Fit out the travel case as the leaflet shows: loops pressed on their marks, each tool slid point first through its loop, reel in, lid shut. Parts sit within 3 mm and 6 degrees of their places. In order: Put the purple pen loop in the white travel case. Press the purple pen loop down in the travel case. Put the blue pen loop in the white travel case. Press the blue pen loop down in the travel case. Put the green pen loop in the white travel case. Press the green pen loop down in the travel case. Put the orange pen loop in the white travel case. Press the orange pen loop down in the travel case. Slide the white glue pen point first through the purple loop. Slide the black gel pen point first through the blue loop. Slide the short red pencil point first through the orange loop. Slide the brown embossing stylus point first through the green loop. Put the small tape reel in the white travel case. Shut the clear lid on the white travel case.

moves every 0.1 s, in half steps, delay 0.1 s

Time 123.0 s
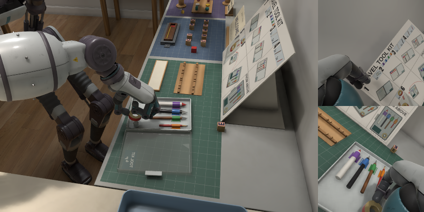C541 R477649410482598502598518493019t524530633i525585635m509555581e362571354 L553566521500600500421500561119t521514652i530370654m506370654e526585625

hold
hold
R500502500
R500508500
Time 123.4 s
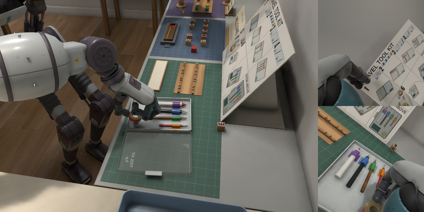C541 R477649410482598501598518492019t524530633i525585635m509555581e362572354 L553566521500600500421500561119t521514652i530370654m506370654e526585625

R500512500
R500512500
R500512500
R500512500
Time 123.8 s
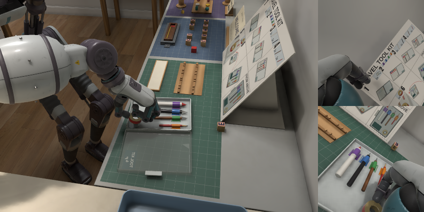C541 R477651410482598501598518492019t524530633i525585635m509555581e363573354 L553566521500600500421500561119t521514652i530370654m506370654e526585625

R500512500500502500500
R500510500
R500510500
R500510500
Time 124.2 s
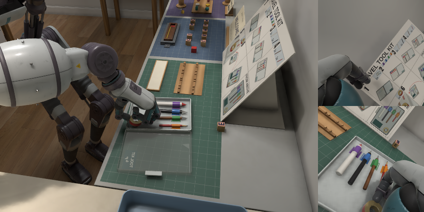C541 R477654410482598501598518491019t524530633i525585635m509555581e363574354 L553566521500600500421500561119t521514652i530370654m506370654e526585625

R500508500
R500508500
R500508500
hold
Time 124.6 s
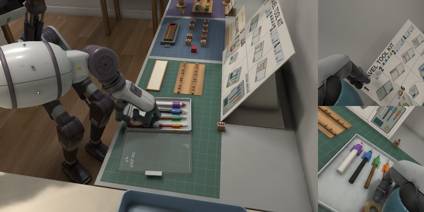C541 R477655410482598501598518491019t524530633i525585635m509555581e363575354 L553566521500600500421500561119t521514652i530370654m506370654e526585625

R500500500
hold
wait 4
Rt500501499i500497499
Rt500501500i500499500
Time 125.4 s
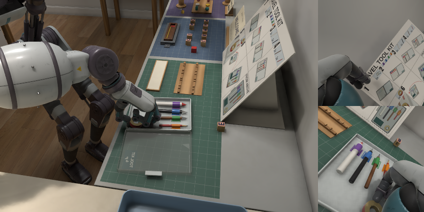C541 R477655410482598501598518491019t524530633i525585635m509555581e363575354 L553566521500600500421500561119t521514652i530370654m506370654e526585625

Rt500499500i500501500
hold
Rt500498500i500501500
Rt500498500
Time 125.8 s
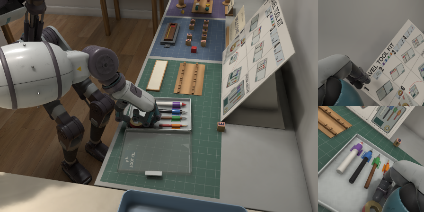C541 R477655410482598501598518491021t524529633i525587636m509555581e363575354 L553566521500600500421500561119t521514652i530370654m506370654e526585625

Rt500496500i500503499
hold
Rt500497500
hold
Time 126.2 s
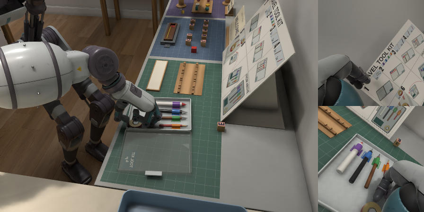C541 R477655410482598501598518491026t524525633i525590635m509555581e363575354 L553566521500600500421500561119t521514652i530370654m506370654e526585625

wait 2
R500480500i500499501
R500460500502498500500t501500501
R503452497502492499500t501502500i499500500m500499504
R504458491502484499500t500502500i500501500m500500507
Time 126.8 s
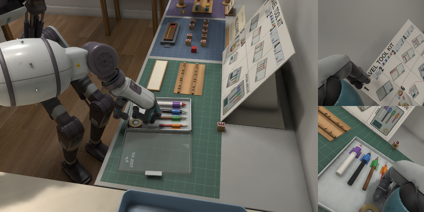C541 R477651410482598502598518492027t524525633i525589635m509555581e362574354 L553566521500600500421500562119t521514652i530370654m506370654e526585625

R507468477503478497500m500500508
R511476463505474495500m500500507
R512488456505470495500e481494502
R514498458505466495500e487496501 Le500498502
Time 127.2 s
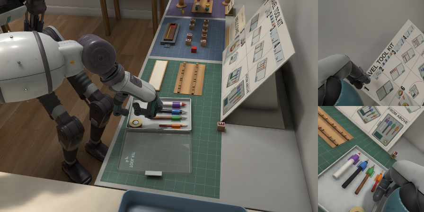C541 R479644405484599501599515508025t524526633i525590635m509554590e358571354 L553566521500600500421500562119t521514652i530370654m506370654e526585625

R513502460506466493500e492502500
R513504462506466493500m500500501
R513500460506466493500
R511502460505466495500
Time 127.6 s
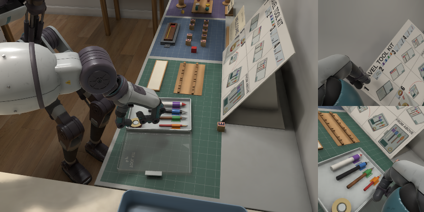C541 R482644397489599501594510533025t524526633i525590635m509554592e356572354 L553566521500600500421500562119t521514652i530370654m506370654e526585625

R513502460505466495500
R513502462505466495500
R513502462505466495500
R513502460505466495500e527512500
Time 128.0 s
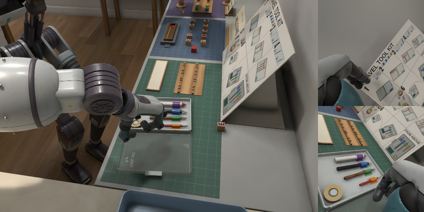C541 R485644388492600503582505556025t524526633i525590635m509554593e359575354 L553566521500600500421500561119t521514652i530370654m506370654e526585625

R513502460505466495500
R513500462506466493500
R513502462506466493500
R513504460503466495500
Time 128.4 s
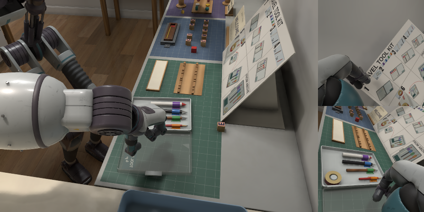C541 R488644380496600505565498576025t524526633i525590635m509554593e365579354 L553566521500600500421500561119t521514652i530370654m506370654e526585625

R513502460503466495500e549508503
R513502462503466497500
R515502462503466497500
R513504460503466497500
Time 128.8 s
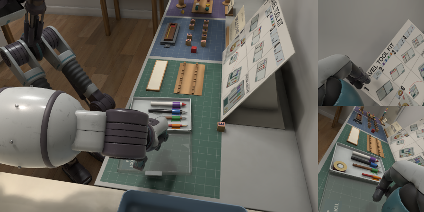C541 R490644371499600508543493590025t524526633i525590635m509554593e374582355 L553566521500600500421500561119t521514652i530370654m506370654e526585625

R514506458503468497500
R513510460503470497500
R510524474503476497500e547508511
R505532487500484498500
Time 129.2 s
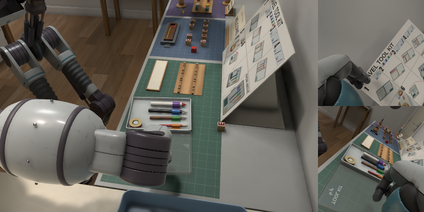C541 R493645363501599512520488597025t524526633i525590635m509554593e386585357 L553566521500600500421500561119t521514652i530370654m506370654e526585625

R501522494
R500506500498498501500
hold
R500500500
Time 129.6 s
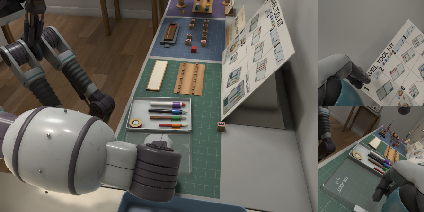C541 R494650361501599512513487598025t524526633i525590635m509554593e390586358 L553566521500600500421500562119t521514652i530370654m506370654e526585625

R500502498500500500500
hold
R499506504t500503500i500496500
R502516511t500505500i500495500
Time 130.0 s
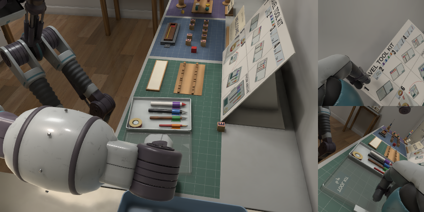C541 R494650361501599512513488598025t524526633i525590635m509554593e390587358 L553566521500600500421500561119t521514652i530370654m506370654e526585625

R503524513i500495500
R503528513t500503500i501495500
R502526511t500502500i501495500
R501522506t500502500
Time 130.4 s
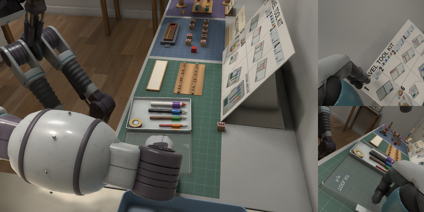C541 R495654364501599512513488598017t524531633i525584635m509554593e390589359 L553566521500600500421500561119t521514652i530370654m506370654e526585625

R500514502t500502500i500498500
Rt500503500
R500504502t500499500i500499499
Rt500502500i500497499m500500497
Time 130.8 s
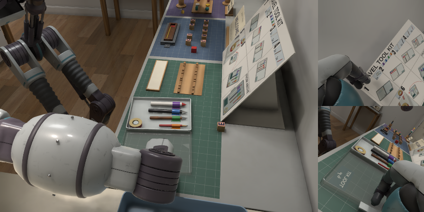C541 R495657364501599512513488598012t524534633i526580635m509554593e390591359 L553566521500600500421500562119t521514652i530370654m506370654e526585625

Rt500502500m500499496
Rt500503499i501495499m500499496
Rt500504499i501495499m500500496
Rt500504499m500500496
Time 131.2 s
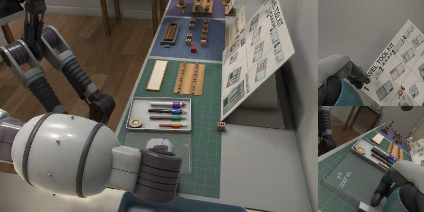C541 R495658364501599512513488598008t524536632i526577634m509553589e390591359 L553566521500600500421500562119t521514652i530370654m506370654e526585625

Rt500504499i500496499m500500496
Rt500504500m500500496
Rt500504500i500497500m500500496
Ri500497500m500500496
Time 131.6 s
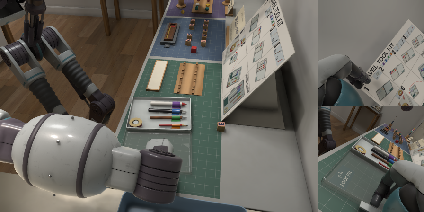C541 R495658364501599512513488598003t524539632i527572633m509553584e390591359 L553566521500600500421500561119t521514652i530370654m506370654e526585625

R500500500t501504499i501496499m500501497
Rt501505499
R500498500504502501500i501496499m500502499
R500496498510506500500m500502499
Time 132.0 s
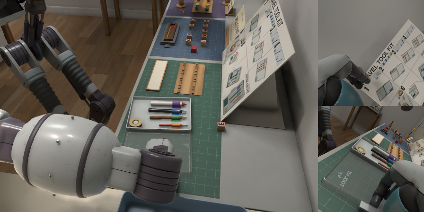C541 R495658364501599512513488598002t524540632i528571634m509554580e390591359 L553566521500600500421500561119t521514652i530370654m506370654e526585625

R500490498515508499500t500505498i500495498m500501499e500502500
R500484498516504500500
R500476500515500499500
R501474504510500500500
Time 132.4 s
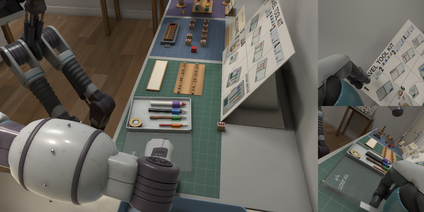C541 R495655365501598522516478596002t524541632i527571635m509556579e391591359 L553566521500600500421500562119t521514652i530370654m506370654e526585625

R503468507506500499500
R502464509506500499500
R499460512
R501460515t501504499i501496499e493478494
